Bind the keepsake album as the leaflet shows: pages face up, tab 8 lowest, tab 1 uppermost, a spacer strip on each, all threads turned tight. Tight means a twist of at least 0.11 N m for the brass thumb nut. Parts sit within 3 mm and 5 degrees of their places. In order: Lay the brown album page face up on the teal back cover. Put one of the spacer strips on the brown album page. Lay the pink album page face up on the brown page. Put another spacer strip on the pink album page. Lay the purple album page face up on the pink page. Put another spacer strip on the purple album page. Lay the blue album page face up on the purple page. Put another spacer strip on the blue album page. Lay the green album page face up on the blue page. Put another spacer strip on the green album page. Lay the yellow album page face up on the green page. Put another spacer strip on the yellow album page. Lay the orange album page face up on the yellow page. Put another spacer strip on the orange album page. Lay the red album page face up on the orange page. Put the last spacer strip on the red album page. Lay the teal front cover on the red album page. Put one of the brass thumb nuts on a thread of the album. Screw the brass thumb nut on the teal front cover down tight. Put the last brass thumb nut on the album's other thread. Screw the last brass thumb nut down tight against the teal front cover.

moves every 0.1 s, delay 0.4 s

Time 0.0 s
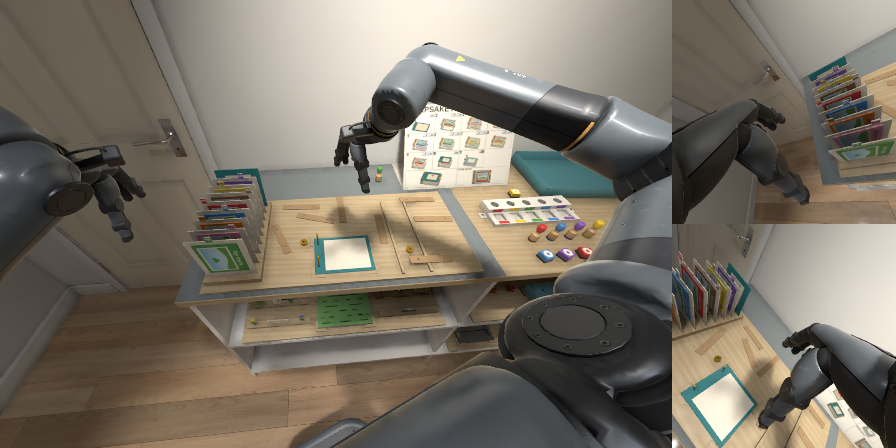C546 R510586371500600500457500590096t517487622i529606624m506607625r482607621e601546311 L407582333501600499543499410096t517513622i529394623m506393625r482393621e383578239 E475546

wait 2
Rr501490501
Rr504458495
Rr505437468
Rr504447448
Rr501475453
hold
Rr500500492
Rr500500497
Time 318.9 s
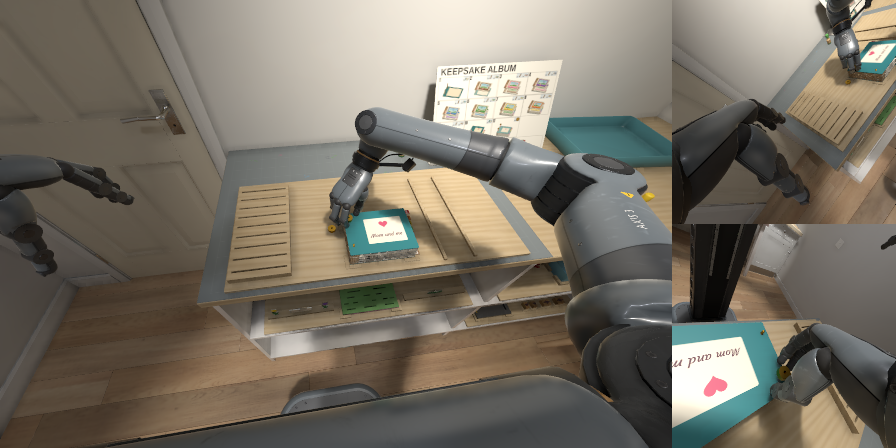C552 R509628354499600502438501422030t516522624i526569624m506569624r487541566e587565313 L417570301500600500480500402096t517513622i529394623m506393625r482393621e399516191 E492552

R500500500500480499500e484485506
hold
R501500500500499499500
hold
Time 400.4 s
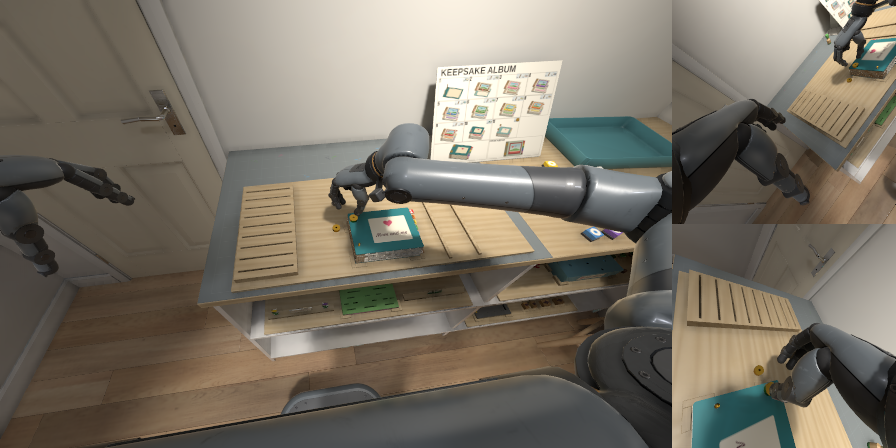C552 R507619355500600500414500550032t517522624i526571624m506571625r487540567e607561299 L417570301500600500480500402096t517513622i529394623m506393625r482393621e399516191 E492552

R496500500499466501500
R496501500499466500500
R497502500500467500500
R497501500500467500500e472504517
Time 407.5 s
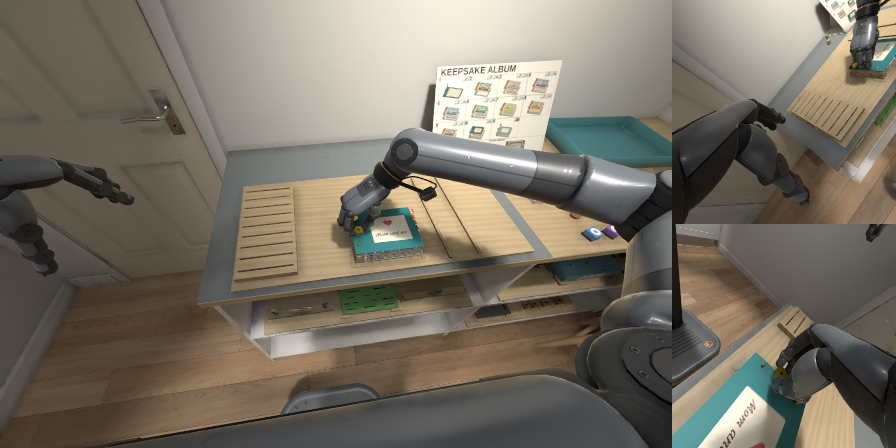C552 R514625343500600501405500469014t517531623i525563624m506560625r487542558e606562300 L417570301500600500480500402096t517513622i529394623m506393625r482393621e399516191 E492552

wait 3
R500500497
R500500492500500501500
R500499488
R501499487500500501500
R501501489500500501500
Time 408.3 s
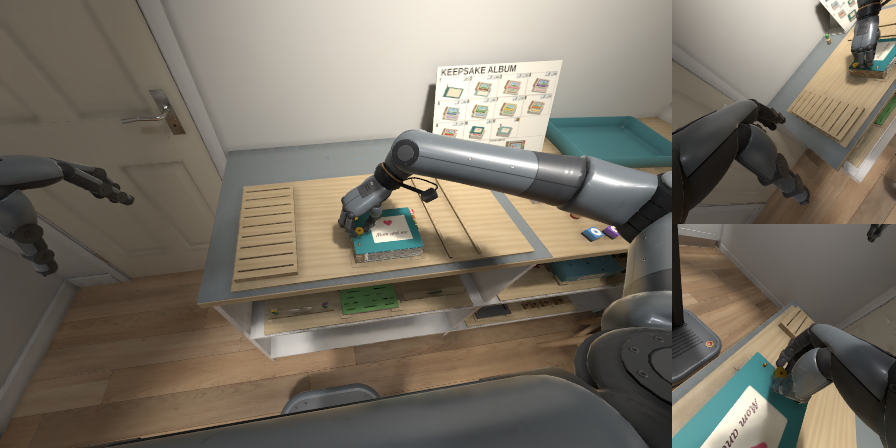C552 R514625342500600500405500469014t517531623i525563624m506560625r487542558e606562300 L417570301500600500480500402096t517513622i529394623m506393625r482393621e399516191 E492552

R500502493e503497497
R499503497e500498500
R500504499
R500504499
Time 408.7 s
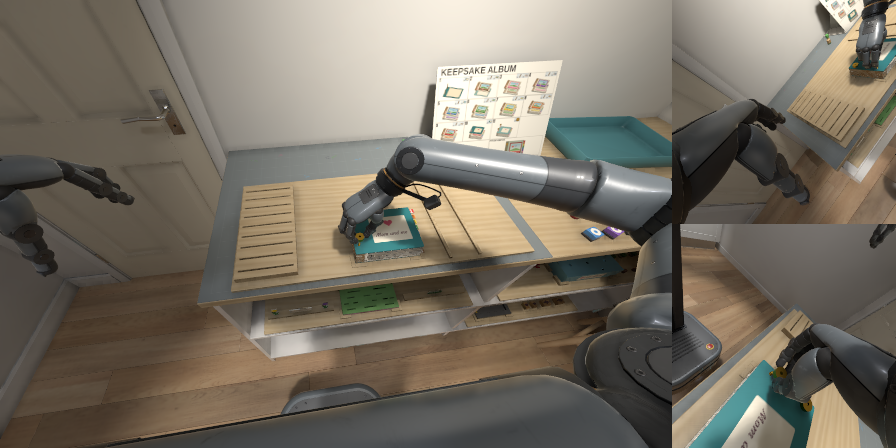C552 R514625337498600501405498469014t517531623i525563624m506560625r487542558e609561297 L417570301500600500480500402096t517513622i529394623m506393625r482393621e399516191 E492552

R500503500
R500503500
R500502500
R500501500
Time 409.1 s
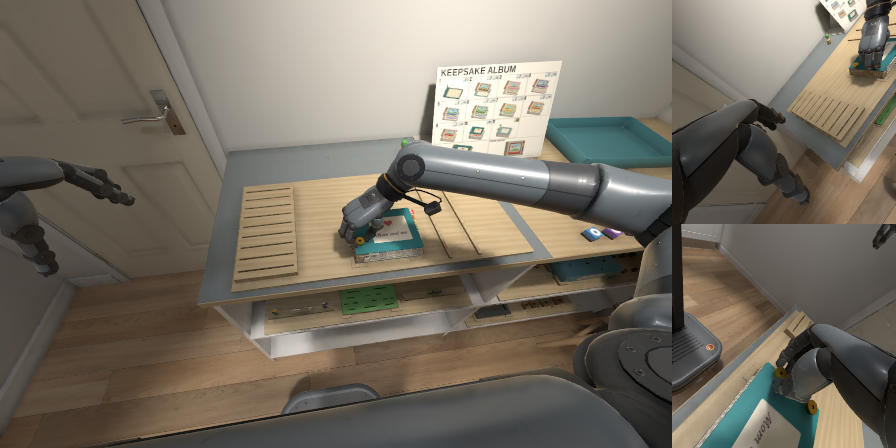C552 R514627336498600500405498469014t517531623i525563624m506560625r487542558e609561297 L417570301500600500480500402096t517513622i529394623m506393625r482393621e399516191 E492552

hold
hold
hold
hold
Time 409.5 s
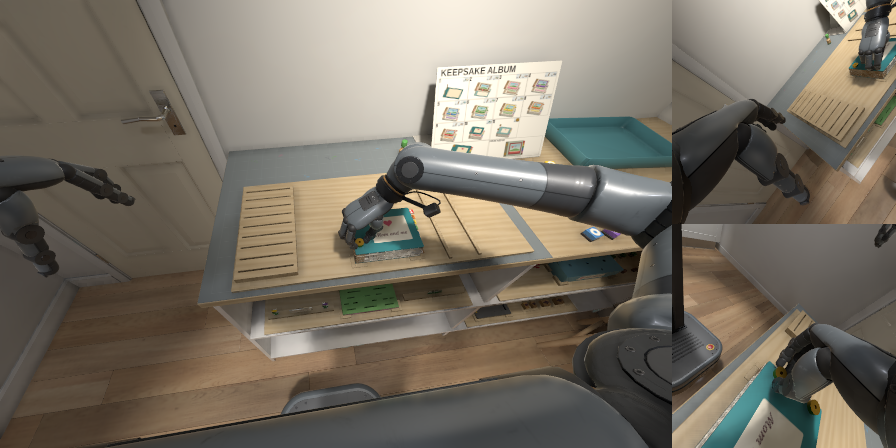C552 R514628336498600500405498469014t517531623i525563624m506560625r487542558e609561297 L417570301500600500480500402096t517513622i529394623m506393625r482393621e399516191 E492552

R500500500500511500500t501509498i500495499m500495499r500500499
R500501500499521500500m500495498
R500501500499526500500t501510497
R501501500500528500500i500495498r500500499
R501501501500529500500
R500501501500529500500
R500501501500529500500
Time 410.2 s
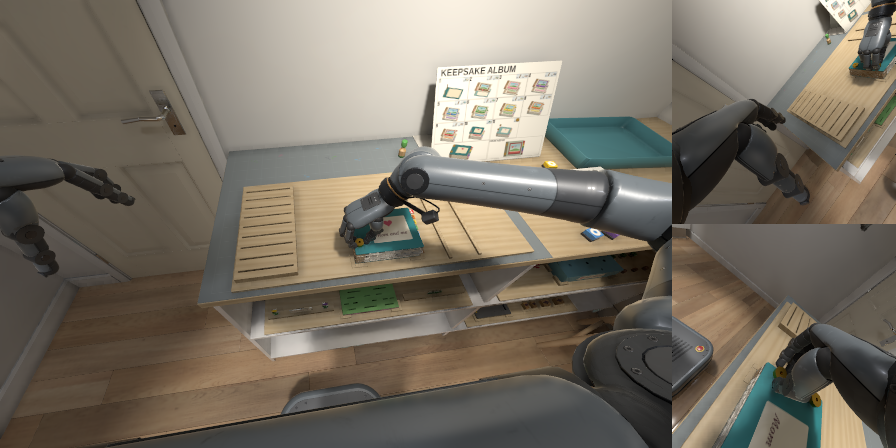C552 R514628336498600500401498489014t517531623i525562625m506559625r487542557e611560294 L417570301500600500480500402096t517513622i529394623m506393625r482393621e399516191 E492552

R500501500500530500500
R500501500500529499500
R500501501500526500500
R500501501500516500500
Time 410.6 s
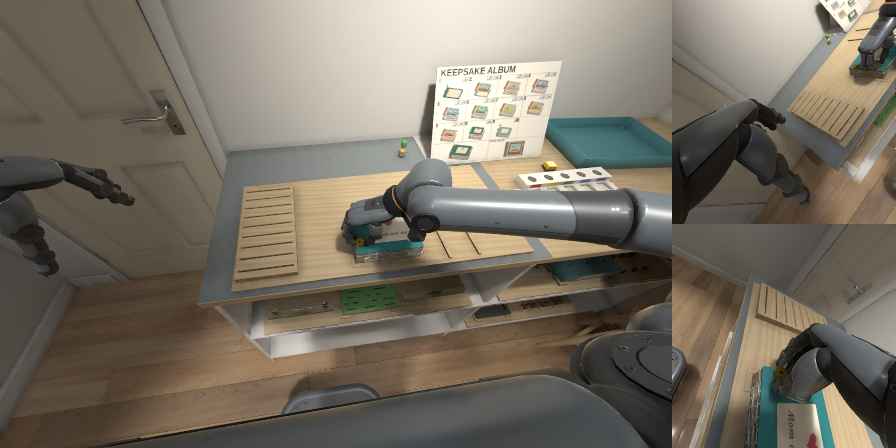C552 R514628336498600500405498531013t517531623i525562624m506559624r486542557e615559289 L417570302500600500480500402096t517513622i529394623m506393625r482393621e399516192 E492552

hold
hold
hold
hold
